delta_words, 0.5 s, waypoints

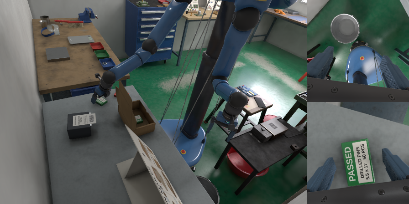R -265 792 943, -36 90 26, 58 0 82, 94. L 416 706 629, -7 100 -6, -91 -4 41, 94. Base. Camera 1621, 7 64 77, 99 -11 0

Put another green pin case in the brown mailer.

R left 3 down 11 away 2 tipaway 0 close 66 L right 0 B500500500
